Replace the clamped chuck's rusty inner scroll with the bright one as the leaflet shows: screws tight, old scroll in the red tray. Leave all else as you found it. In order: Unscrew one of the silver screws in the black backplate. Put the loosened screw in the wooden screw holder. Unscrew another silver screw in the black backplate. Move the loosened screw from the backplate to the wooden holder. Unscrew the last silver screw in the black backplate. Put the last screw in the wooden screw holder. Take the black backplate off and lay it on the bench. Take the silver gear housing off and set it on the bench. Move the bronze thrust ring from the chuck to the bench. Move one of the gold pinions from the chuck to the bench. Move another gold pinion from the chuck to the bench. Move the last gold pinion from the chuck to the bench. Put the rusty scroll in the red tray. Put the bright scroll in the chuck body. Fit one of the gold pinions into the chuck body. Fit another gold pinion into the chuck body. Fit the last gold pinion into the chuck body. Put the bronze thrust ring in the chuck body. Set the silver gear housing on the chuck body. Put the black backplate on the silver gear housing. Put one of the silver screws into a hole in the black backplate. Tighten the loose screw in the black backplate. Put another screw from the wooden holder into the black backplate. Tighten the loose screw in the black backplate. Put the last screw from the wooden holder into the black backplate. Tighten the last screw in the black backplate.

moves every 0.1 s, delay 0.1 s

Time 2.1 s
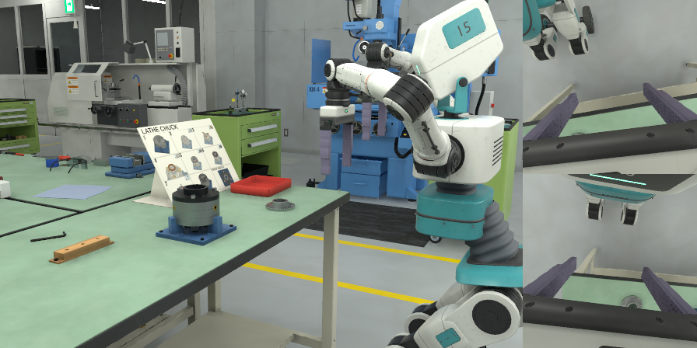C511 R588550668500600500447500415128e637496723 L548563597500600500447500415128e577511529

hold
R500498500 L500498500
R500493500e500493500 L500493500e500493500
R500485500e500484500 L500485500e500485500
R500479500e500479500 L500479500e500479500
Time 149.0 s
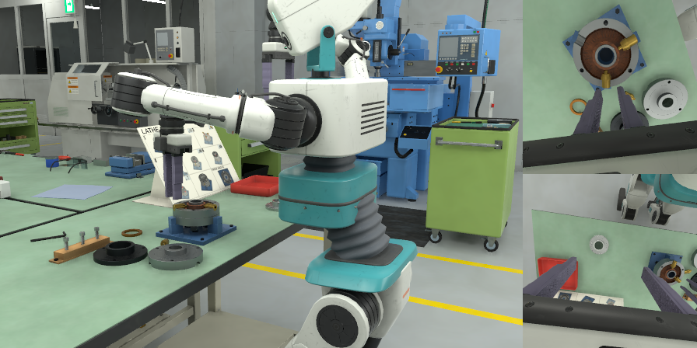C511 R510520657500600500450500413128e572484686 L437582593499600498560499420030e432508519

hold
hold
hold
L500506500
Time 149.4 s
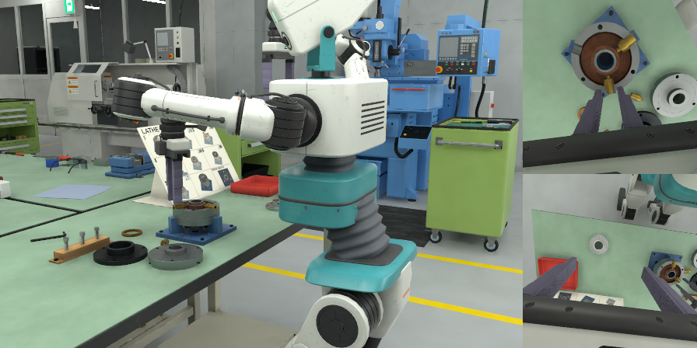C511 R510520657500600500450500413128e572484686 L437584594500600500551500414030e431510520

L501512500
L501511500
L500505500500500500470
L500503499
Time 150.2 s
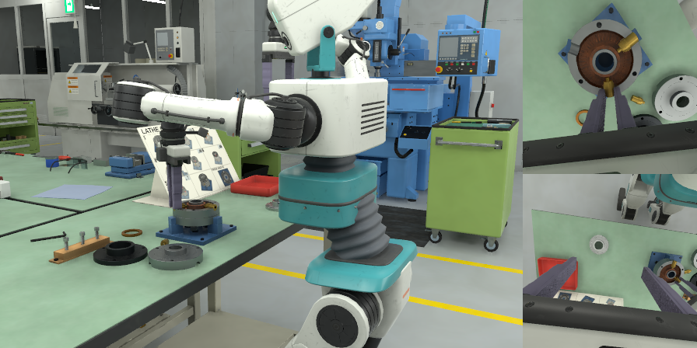C511 R510520657500600500450500413128e572484686 L437589594500600500551500414017e431512520

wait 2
L500492500e501492499
L499482499
L493477496501500500500
L484478492501500498500
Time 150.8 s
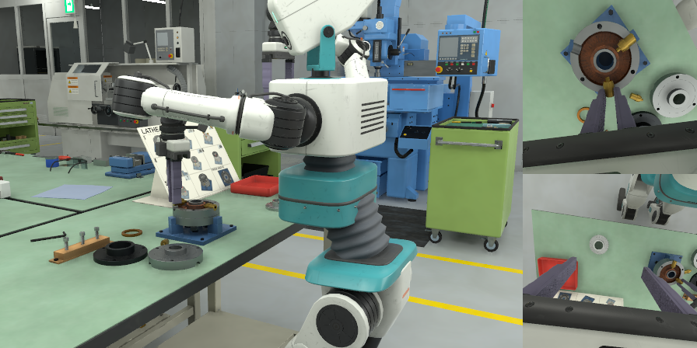C511 R510520657500600500450500413128e572483686 L437584594500600500551500414017e431509520

L468486483501500497500
L456498476502500496500
L454516474502500496500
L461531478502500497500
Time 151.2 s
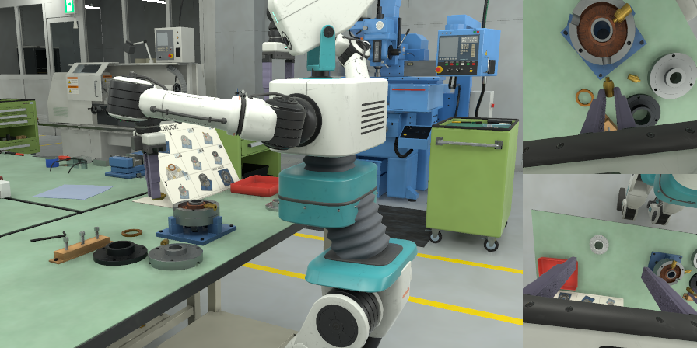C511 R510520657500600500450500413128e572484686 L422580586505600503551500414017e431510511

L477544487502500497500
L492550495502500498500
L499544499
L500532501
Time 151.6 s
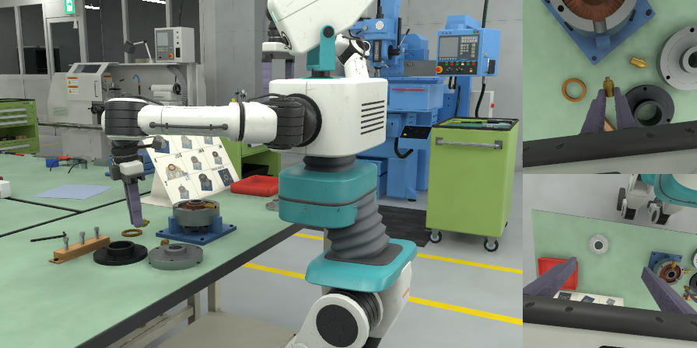C511 R510520657500600500450500413128e572484686 L414599581510599505551499414017e431520507

L500519501e499505503
L500510500
L500504500
L501502500500500499510
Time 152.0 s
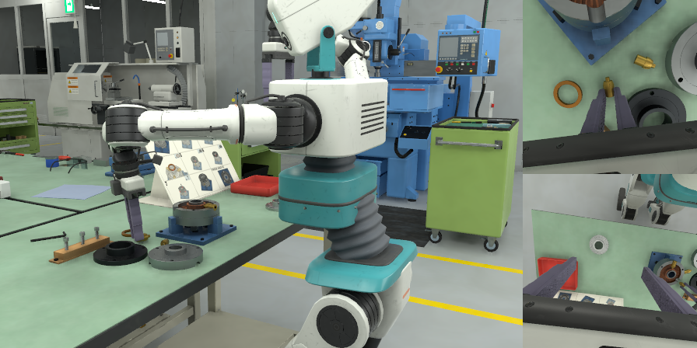C511 R510520657500600500450500413128e572484686 L414607581509599505551500414017e430523508

L500501500500500499508
hold
hold
hold
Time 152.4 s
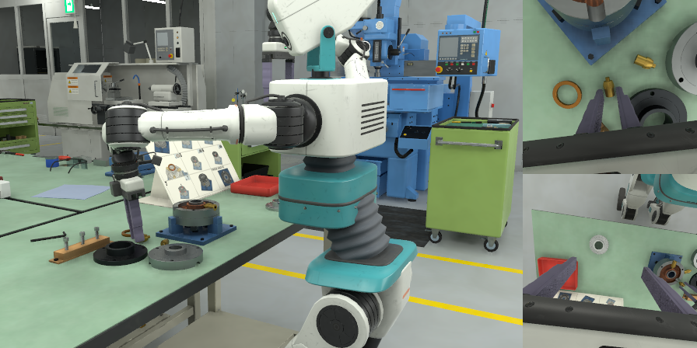C511 R510520657500600500450500413128e572484686 L413607581510599505551500414025e430524508

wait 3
L501493500
L500484500
L500473500
L501464500500501501505
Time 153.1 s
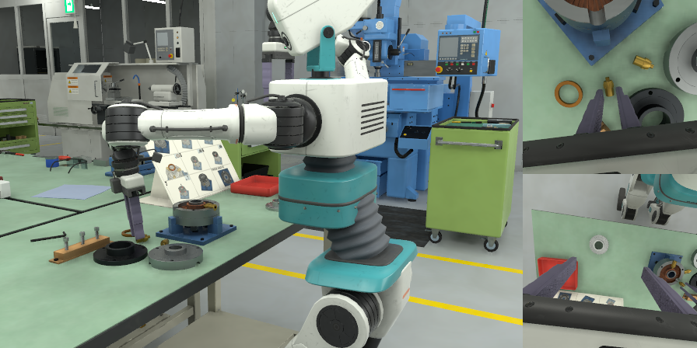C511 R510520657500600500450500413128e572484686 L414604581510599505551500414025e430522507

L505455502501510501500
L513453504501520502500
L530465508501526502500
L545480512500527502500
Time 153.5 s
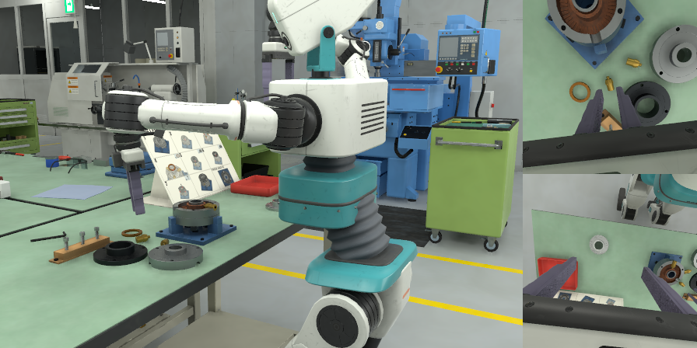C511 R510520657500600500450500413128e572484686 L416586582508600505537502407030e431515506

L552491514500527503500e501488512
L554498514500527503500e500492516
L555500514499526503500e500494523
L554500515499526503500
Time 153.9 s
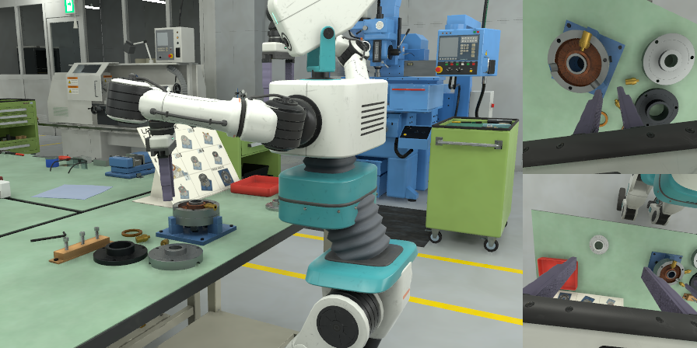C511 R510520657500600500450500413128e572484686 L438580587505600503497503400030e431510510

L551501514500525502500
L545502512500522502500
L531508508499516502500
L516513504499511501500
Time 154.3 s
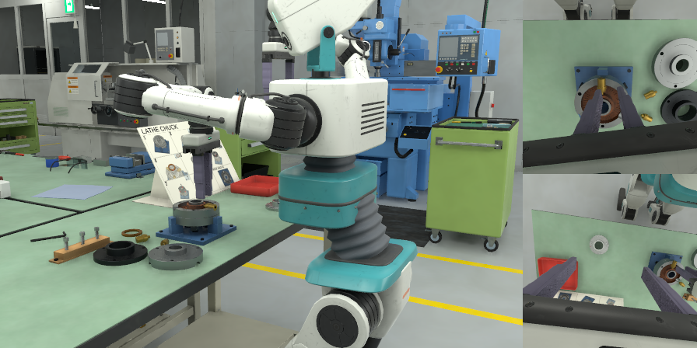C511 R510520657500600500450500413128e572484686 L460581593501600501461501408030e432508523

L506510502500506500500
hold
hold
hold
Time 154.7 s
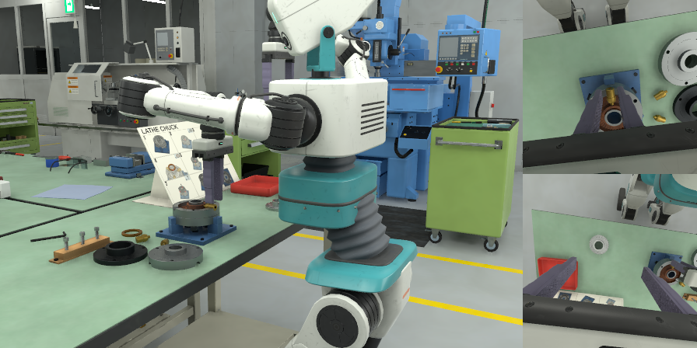C511 R510520657500600500450500413128e572484686 L464584595499600500451500413030e432510527

L500506499
L500512499
L500510500
L499506501500500500470
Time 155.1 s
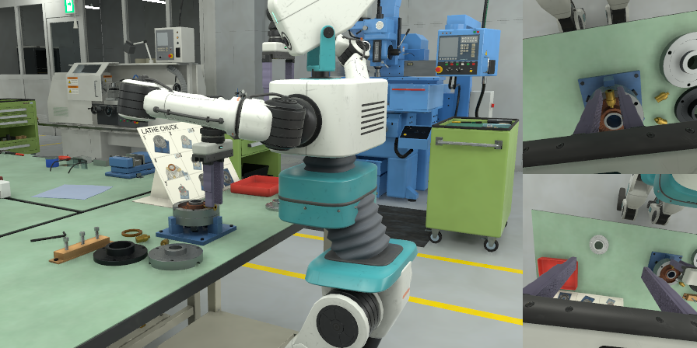C511 R510520657500600500450500413128e572484686 L464588594499600500451500413030e432511527

L500503500
L500502500
hold
hold
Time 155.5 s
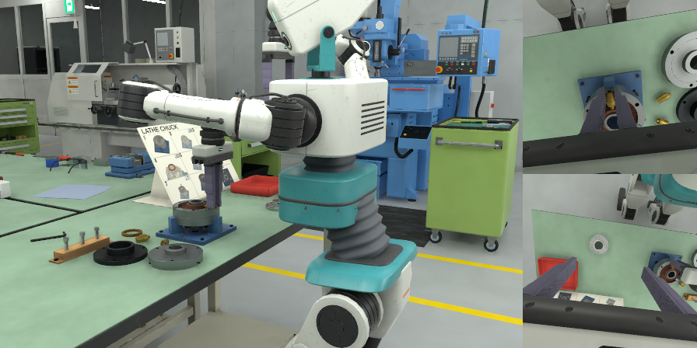C511 R510520657500600500450500413128e572484686 L464589595499600500451500413017e432512527

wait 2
L500492500
L499483500
L495477503
L487478507
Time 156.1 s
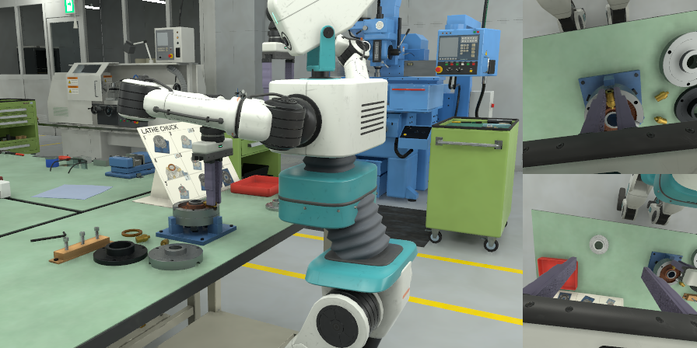C511 R510520657500600500450500413128e572484686 L464584595499600500451500413017e432509527

L472486515501500501500e502492502
L459496521502500503500
L451500525502500503500
L449501526502500503500
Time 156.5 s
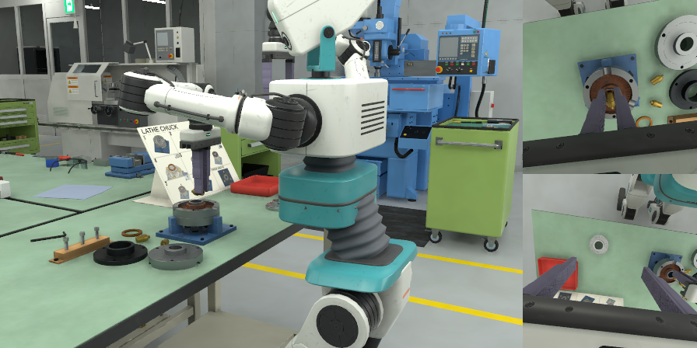C511 R510520657500600500450500413128e572484686 L453579601498600501451500413017e433508528

L449502527502500504500
L451506526502500504500
L459521521502500504500
L470537516502500504500
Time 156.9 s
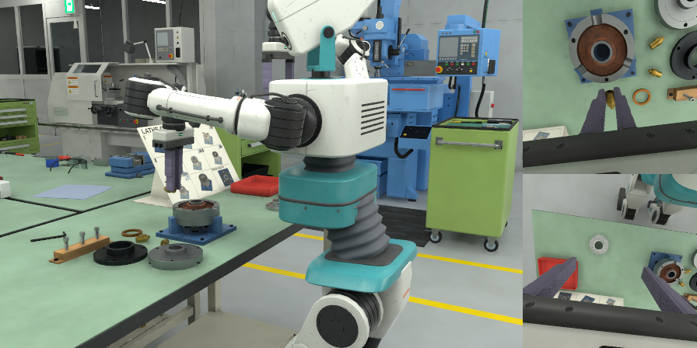C511 R510520657500600500450500413128e572484686 L431580612495600503451500413017e434511535

L484546509502500504500
L494546503502500503500
L499538500
L501528500
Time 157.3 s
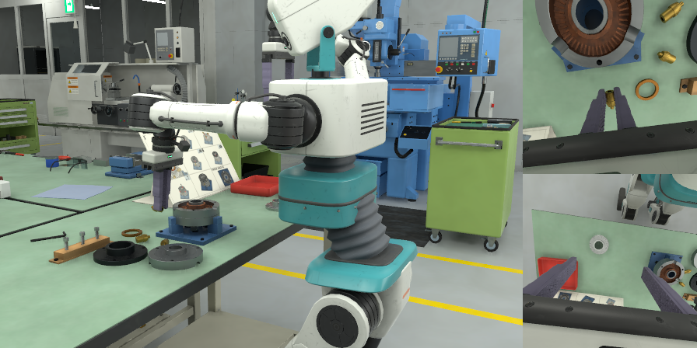C511 R510520657500600500450500413128e572484686 L422598616490599505451500413017e434520538

L501518500
L500510500
L500504500
L500502500500500500510
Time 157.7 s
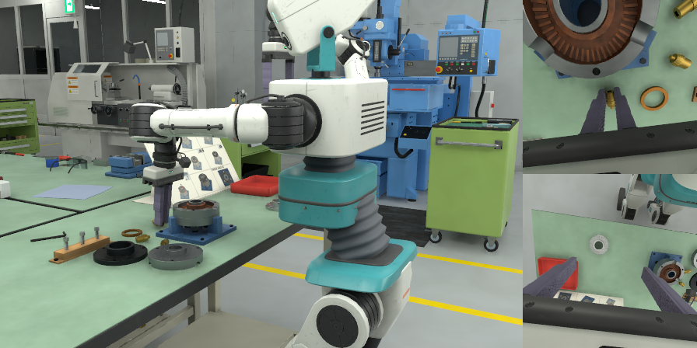C511 R510520657500600500450500413128e572484686 L422607616490599506451500413017e434525539

L500501500500500500508
hold
hold
hold
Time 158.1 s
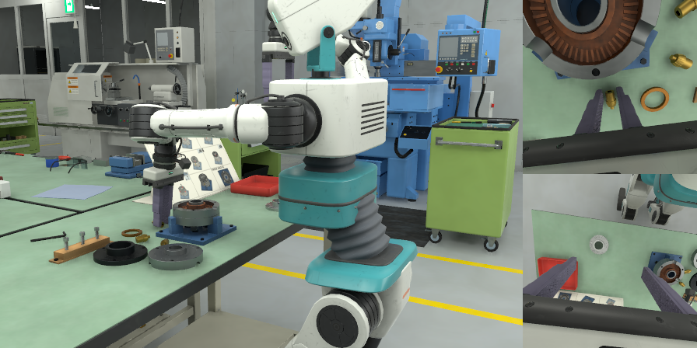C511 R510520657500600500450500413128e572484686 L422607616490599506451500413027e434525539

hold
hold
hold
R495505495500501500500 L500492500
R489511490500502500460 L500482500
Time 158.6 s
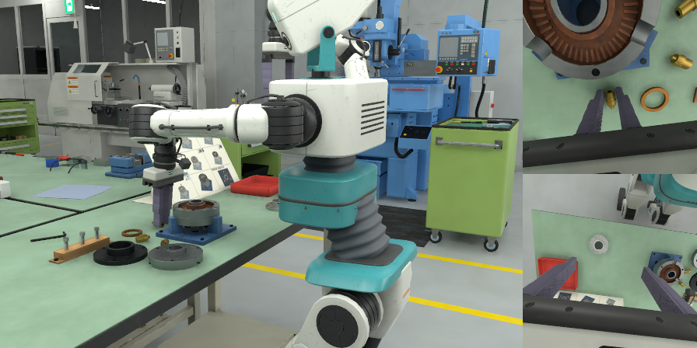C511 R510520657500600500450500413128e572484686 L422607616490599506451500413025e434525539

R481519483500503500460 L500470500e500480499
R474526476500504500460e477493495 L500462499e499477497
R468533470500505500500e469489493 L498453491499500499500
R463536466500506501460e463490491 L494452480499500498500
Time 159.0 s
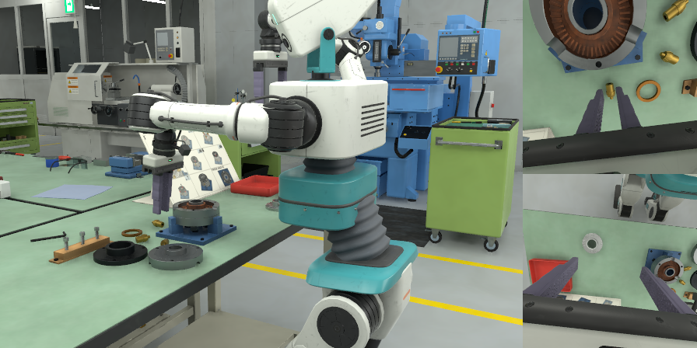C511 R500529649501600500446501416100e561480684 L422593616490599506451500413025e434515536

R462539464500506501478e457495489 L489467464499500497500
R461539464499506501500e455497486 L485485450
R461539464499507501500e454499482 L482496443498500498500
R461538465499507501500e453502479 L482499441498500497500
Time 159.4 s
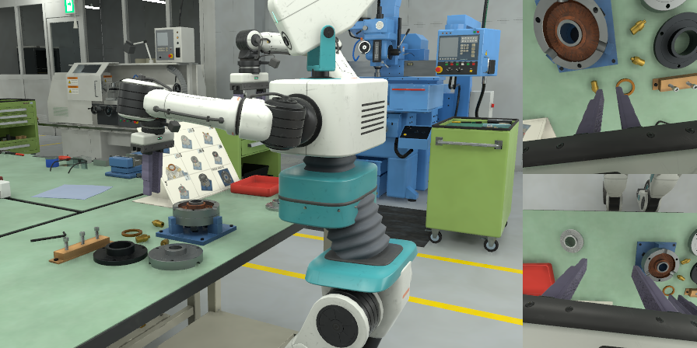C511 R484546633501600500438501421070e541479677 L417581598492600505451501413025e431511518

R461538465499506501500 L482500441498500497500
R461538464500506501500 L482501442498500498500
R461539465500506502500 L482501442498500498500
R461539465499506502500e458515468 L483500442498500497500
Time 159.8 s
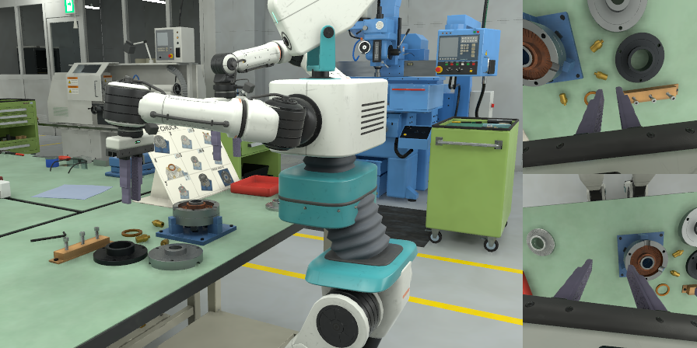C511 R470561620501600501432501427068e524481668 L410581576495600503451500413025e432512501

R463536466499506501500 L484500445
R466534470500506501500 L485500450498500498500
R476530479500505502500 L488500460
R486525489 L491500471
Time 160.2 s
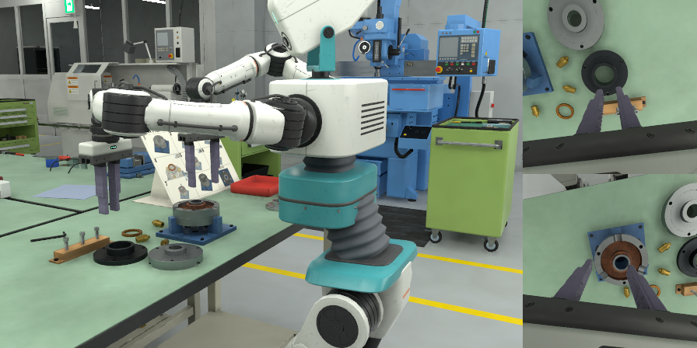C511 R454577605501600500426501433068e507489654 L403581552499600502451501413025e437514483

R494514495 L496500485499500499500
hold
R499500500 L500500500
R499500501500501500500
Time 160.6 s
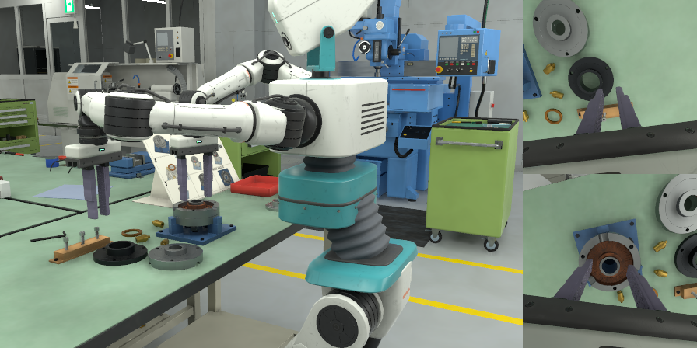C511 R451584602500600500424500435068e503493650 L401581544500600501451501413025e439515479

hold
hold
R500506500
R501512500
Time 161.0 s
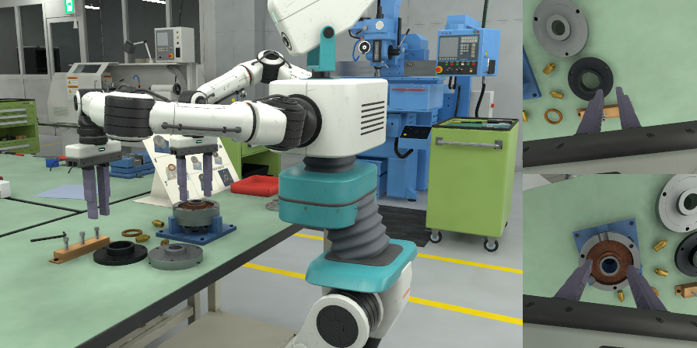C511 R450584602500600500424500436068e503493650 L401581544500600500451500413025e439515479

R501514500
R500511500
R500508500
R500505500
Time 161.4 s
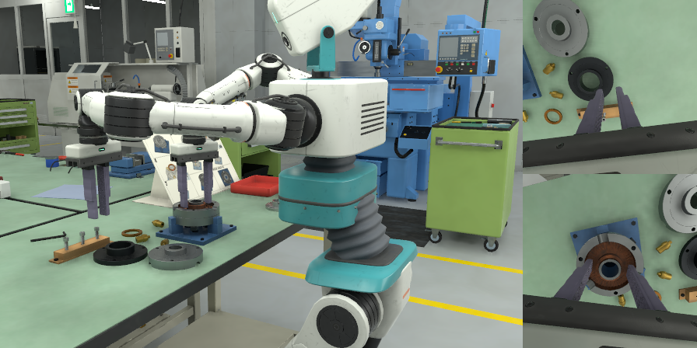C511 R451589602500600500424500436068e502496650 L401581544500600500451500413025e439515479

hold
hold
R500500500500500500460
R500500500500500500460
R500500500500500500460
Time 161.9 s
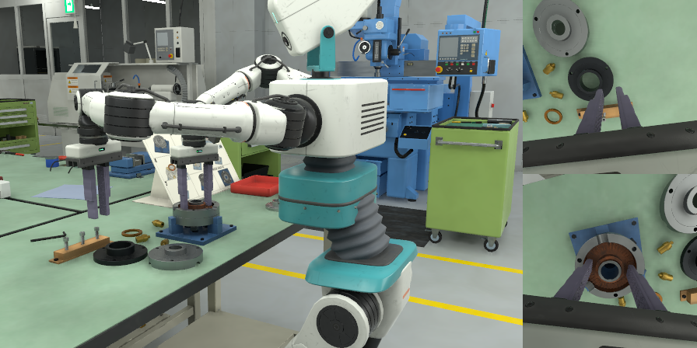C511 R451590602500600500424500436068e501497650 L401581544500600500451500413025e439515479

R500500500500500500460
R500500500500500500490
R500500500500500500490
R500500500500500500490
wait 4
R500493500
R500484500
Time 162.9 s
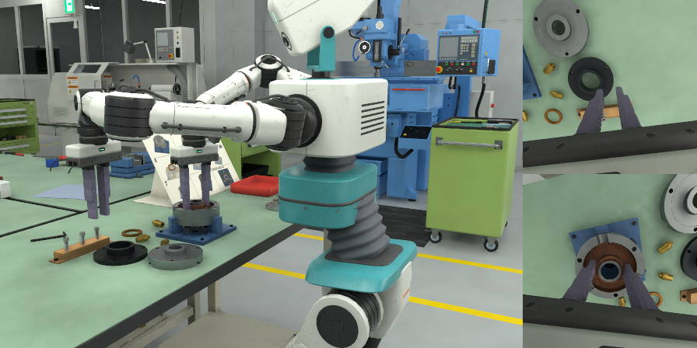C511 R451590602500600500424500436053e501497650 L401581544500600500451500413025e439515479

R500475500
R500470502e507485501
R503474511e511485508
R508481523e516488518
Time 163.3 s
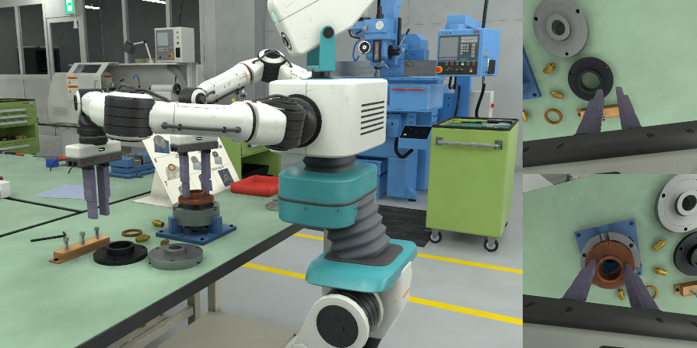C511 R451580603500600500424500436053e503493651 L401580544500600500451500413025e439515479

R515490539e523492530
R519495553e530496538
R521498559e535499541
R522499560e536501538
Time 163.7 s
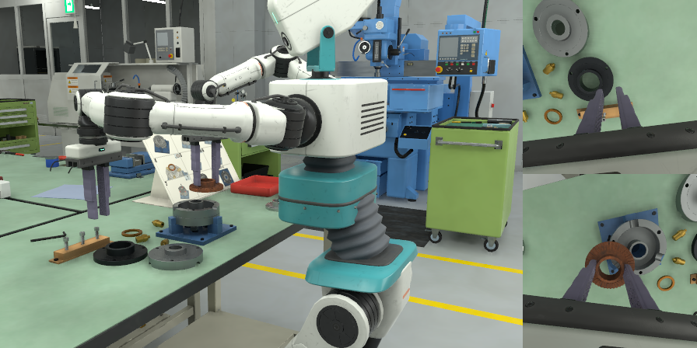C511 R457577622500600500424500435053e513489663 L401581544500600500451500413025e439515479

R522498560e538502534 L500500500
R522498561e540504531
R522498561e539506527
R522498560e539508524
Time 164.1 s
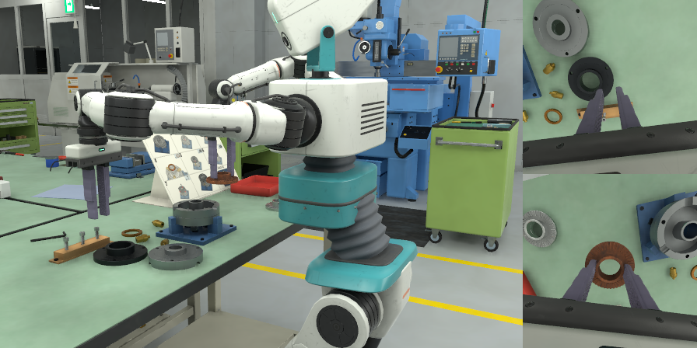C511 R467577648500600500424499435053e530490679 L401581544500600500451500413025e439515479

R522498560e538509520
R521498561e536510517
R521498560e533510514
R522499560e530510511
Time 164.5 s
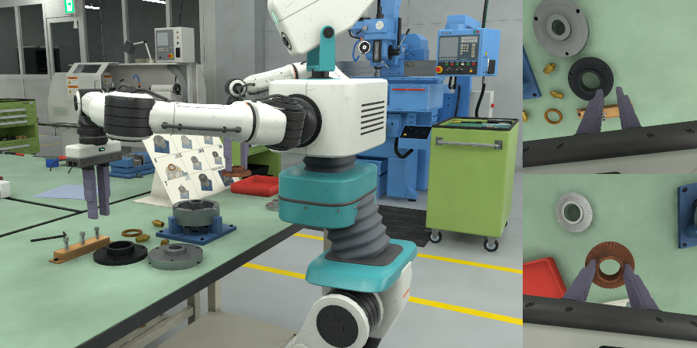C511 R476577675500600500424500435053e547495689 L401581544500600500451500413025e439515479

R522498560e527513509
R521498560e523516508
R521498560
R521498561
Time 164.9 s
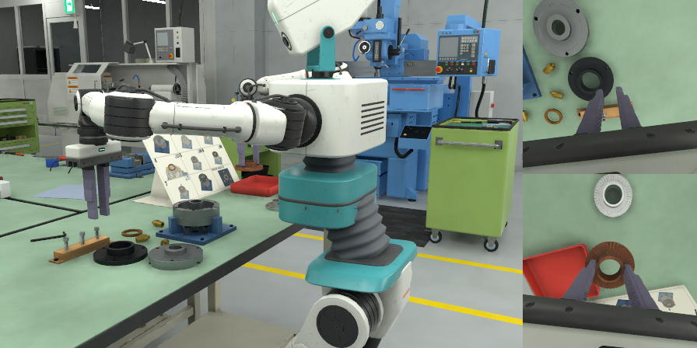C511 R486577701500600499424500435053e559501693 L401581544500600500451500413025e439515479

R522499561
R521502558
R516517547
R510531533
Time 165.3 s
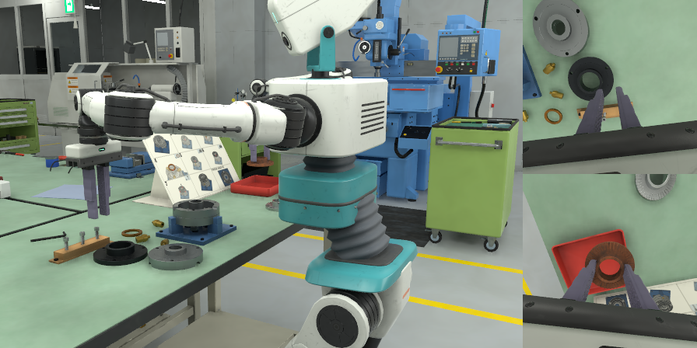C511 R495579727500600499423499436053e563506695 L401581544500600500451500413025e439515479

R505535517
R500528505
R499515500
hold
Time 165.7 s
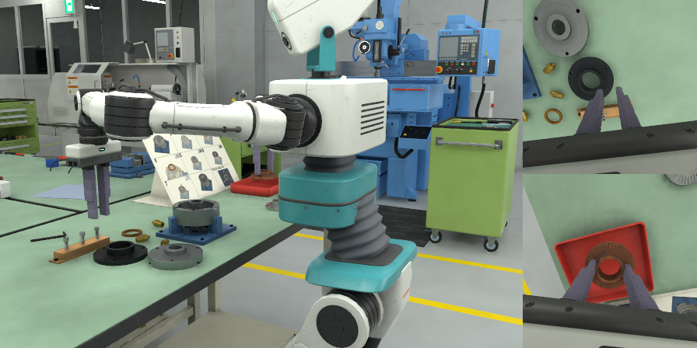C511 R498593734500600500424500436053e561512696 L401581544500600500451500413025e439515479

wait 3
R499498499
R499497499
hold
hold
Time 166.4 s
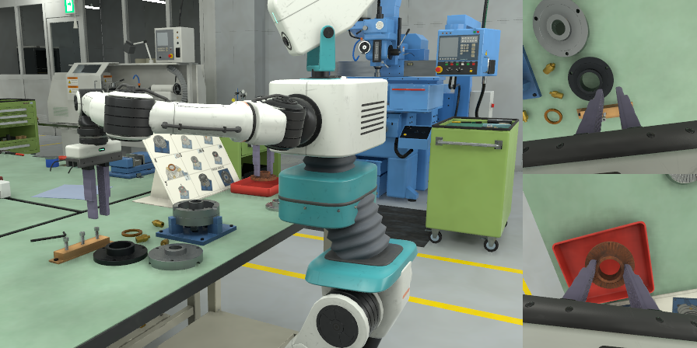C511 R497594734500600500423500436053e561513696 L401581544500600500451500413025e439515479

R500498499
hold
R500499500
R500507500
R500515499
R500519499
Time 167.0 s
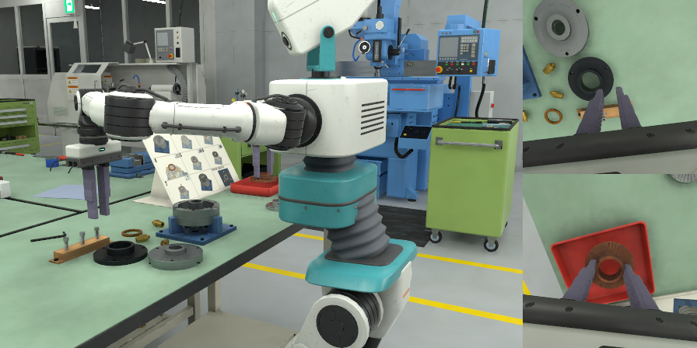C511 R497596734500600500424500436053e561513696 L401581544500600500451500413025e439515479

R500518499
R500513500
R500507500
R500502500
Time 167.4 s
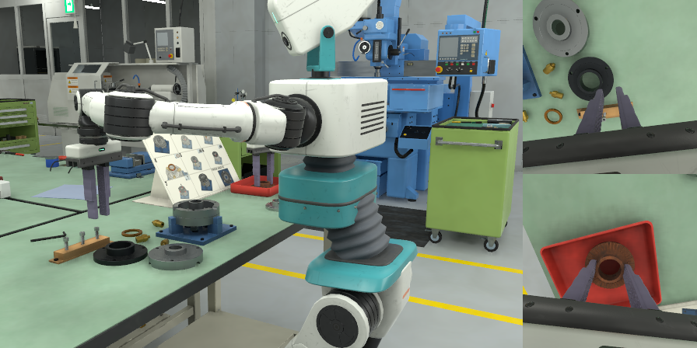C511 R497604734500600500424500436053e560516696 L401581544500600500451500413025e439515479

R500502499500500500513
hold
hold
R500500500
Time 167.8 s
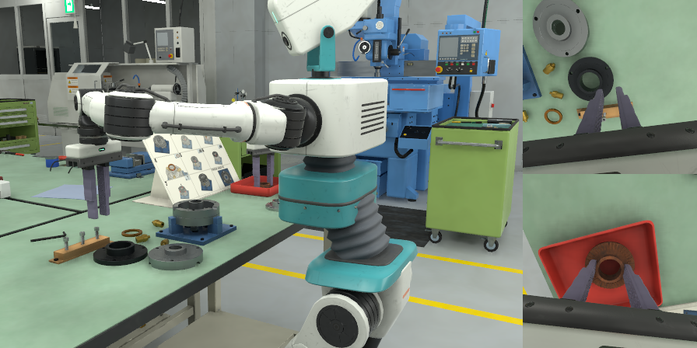C511 R497605733500600500424500436063e559517696 L401581544500600500451500413025e439515479

hold
R501501500
hold
hold
hold
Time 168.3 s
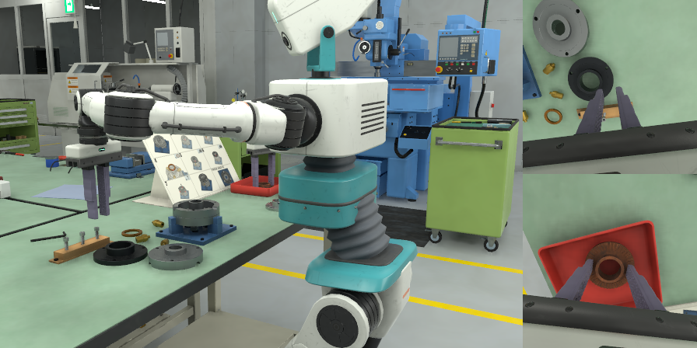C511 R497605733500600500424500436066e559517696 L401581544500600500451500413025e439515479

hold
hold
hold
R501500501
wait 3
R500493499
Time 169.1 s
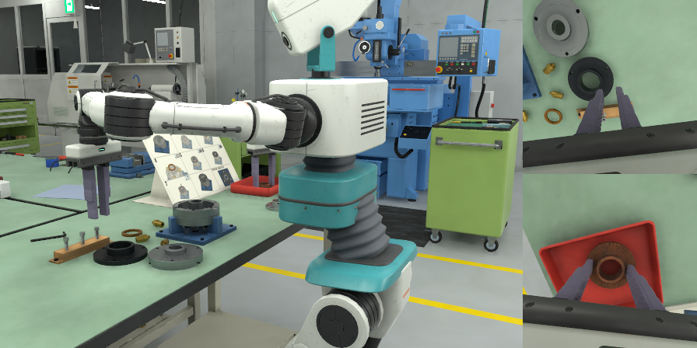C511 R498605734500600500424500436066e559517696 L401581544500600500451500413025e439515479

R500484499500500500508
R501473495
R502468488
R506474470
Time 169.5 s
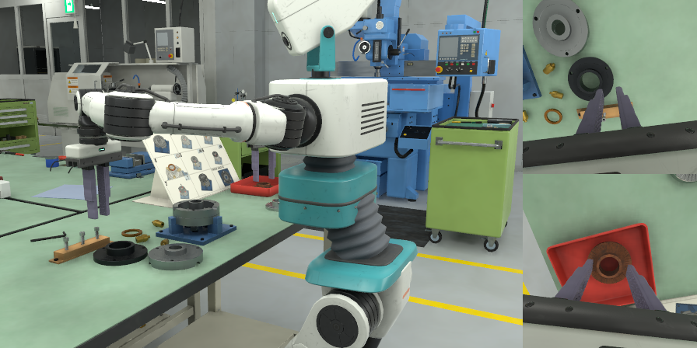C511 R498597732500600500424500436073e562515696 L401581544500600500451500413025e439515479

R510485453
R513494445
R513499442
R513500441
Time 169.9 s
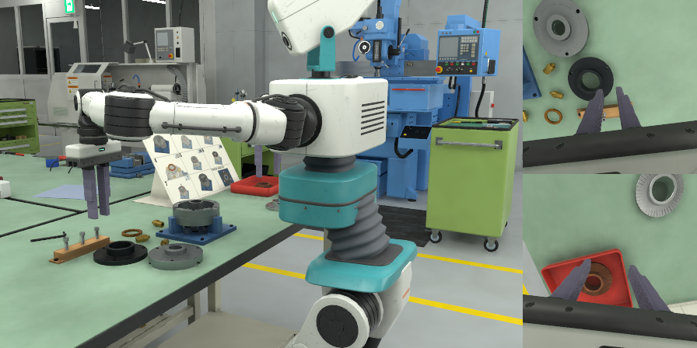C511 R502591712500600501424500436074e574512696 L401581544500600500451500413025e439515479

R513500441
R513501441e512500498
R513502442
R512507447
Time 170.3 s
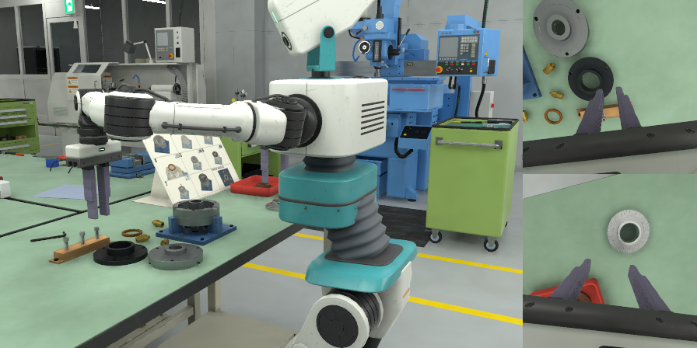C511 R509591683499600501424501436074e583513695 L401581544500600500451500413025e439515479

R510514456
R506521474
R503524490
R500516497
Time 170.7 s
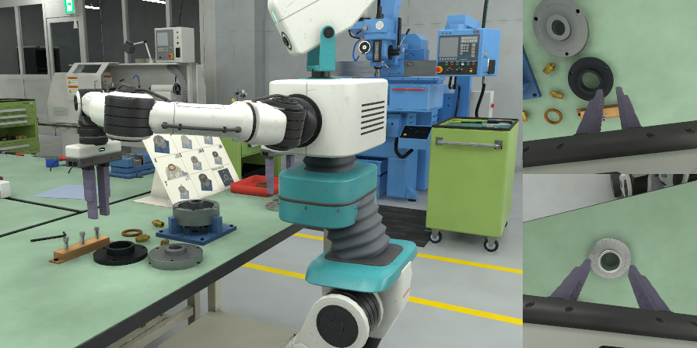C511 R512597671500600501424501436074e581514695 L401581544500600500451500413025e439515479

hold
R500500500
hold
R500502501
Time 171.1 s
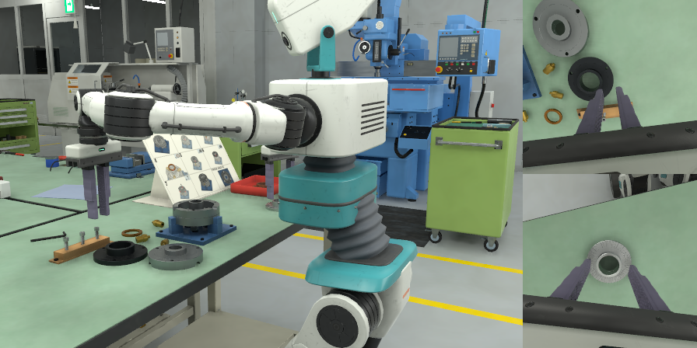C511 R512600671500600500424500436074e580515695 L401581544500600500451500413025e439515479

R500509501
R501516501
R501514500
R501509500
